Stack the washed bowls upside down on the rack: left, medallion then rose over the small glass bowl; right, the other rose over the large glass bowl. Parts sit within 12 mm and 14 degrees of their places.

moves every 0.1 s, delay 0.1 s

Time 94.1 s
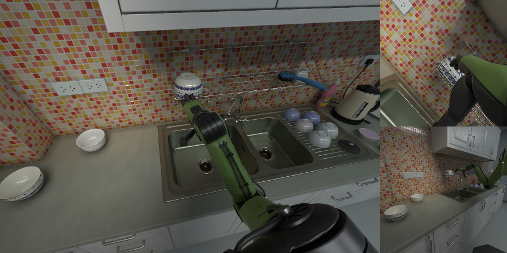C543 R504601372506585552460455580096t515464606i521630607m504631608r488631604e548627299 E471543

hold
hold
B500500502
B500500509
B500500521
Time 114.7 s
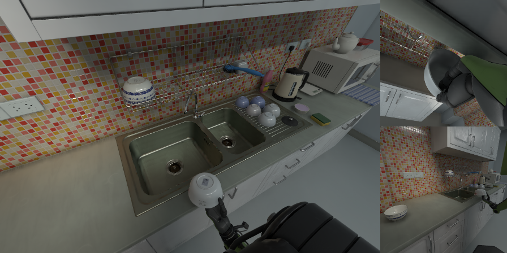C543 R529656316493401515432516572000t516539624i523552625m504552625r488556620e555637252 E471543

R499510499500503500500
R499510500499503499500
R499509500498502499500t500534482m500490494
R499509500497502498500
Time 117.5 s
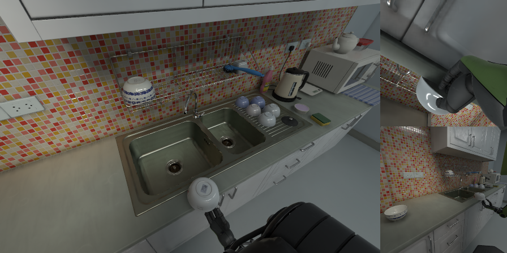C543 R529677314470418549451557566018t514531624i521564626m504564625r488565621e556636247 E471543

R507506487493500495500
R508504485494500496500
R508502485496499497500
R506500488497499498500
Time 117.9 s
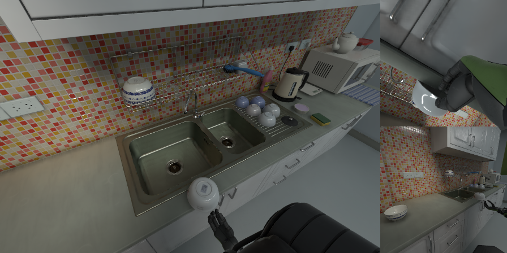C543 R532680309465425556455566560018t515530625i521563626m504564625r488564621e562633239 E471543

R504499492
R502500496499500499500
R501500499500500499500
hold
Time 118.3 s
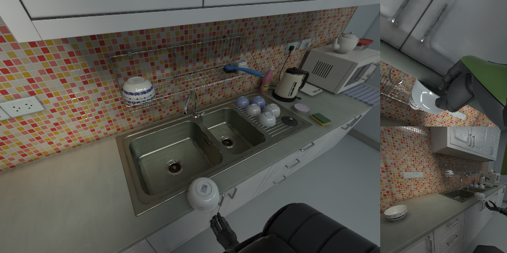C543 R534680306463427558456569558018t515531625i521563626m504564625r488564621e564631235 E471543

hold
R503497493497499504500t500496500i500504500m500503500r500504501
R505493487494497509500t500488500i500512500m500512500r500512501
R506489483491496512500t500480500i500520500m500519500r500518500
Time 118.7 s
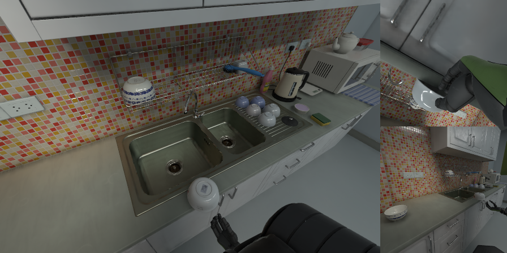C543 R535679304465428559453568556021t515529625i521565626m504565625r488566622e565631233 E471543

R506487483490496513500t500475500i500524500m500525500r500523500
R506487485490496514500t500473500i500526500m500522501r500519501
R504487487489496515500t500475497i500520498m500524499r500527498
R502487489488496514500t500476493i500525491m500523495r500529493
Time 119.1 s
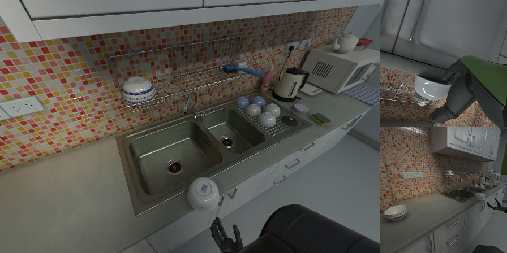C543 R537674298475431568436564543081t515499625i521596626m504593626r488592623e570626225 E471543

R501487491488496514500t501477489i500526485m500526488r500526489
R500487494488496514500t501476484i500525484m500522486r500520487
R499487496488496514500t497484488i500516489
R497488497488496513500t499492492m500510492r500509493
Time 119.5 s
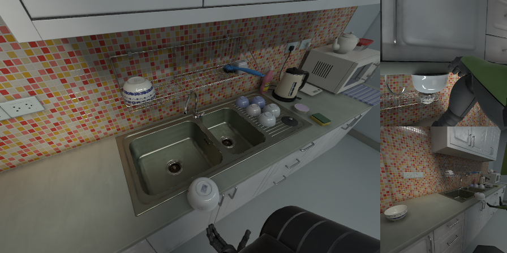C543 R538669295485440579421556527096t516469612i521625610m504623614r487623610e575619217 E471543

R496488498487497513500t500497497r500506495
R495489500487497513500r500504497
R494489502487497513500
R492490504487497513500t500500499
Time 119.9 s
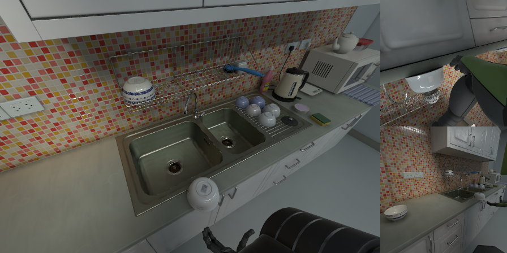C543 R536665295492454588411543514096t515464607i521630608m504630608r487631604e578614212 E471543

R492491505486498512500
R491491506486498512500
R491491506486498512500
R490492507485499512500
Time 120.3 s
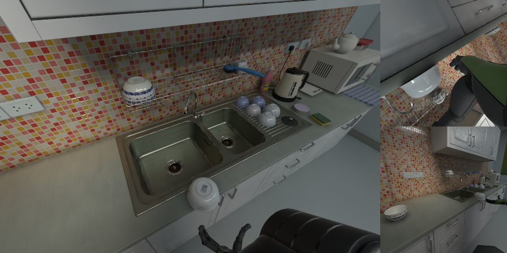C543 R532662297496472596404527503096t515464606i521630608m504630608r487631604e580610209 E471543

R489492508485499511500
R489493509485499511500
R489493510485500511500
R488494510485500511500
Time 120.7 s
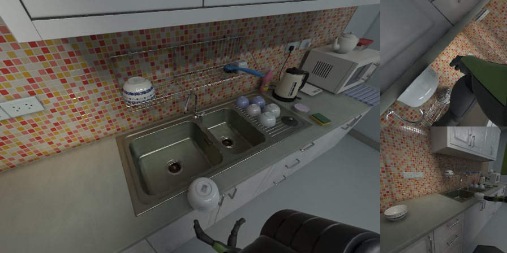C543 R528659301498494600401510498096t515464606i521630608m504630608r487631604e582608208 E471543

R488494510484501511500
R489494510484501510500
R489494510484502510500
R489496510484503510500
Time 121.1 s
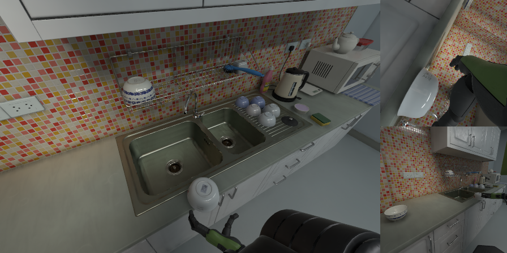C543 R523658305498517599400494499096t515464606i521630608m504630608r487631604e583608209 E471543

R489496510484503509500
R490496510484503509500
R491496510484504509500
R491496510484505508500
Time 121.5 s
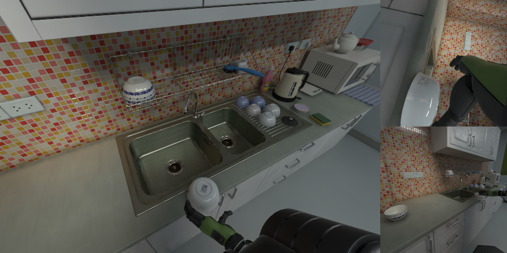C543 R519657309499540592402481508096t515464606i521630608m504630608r487631604e583609211 E471543

R492497510484506508500
R493497510484506507500
R494497510484507507500
R495497510484508507500
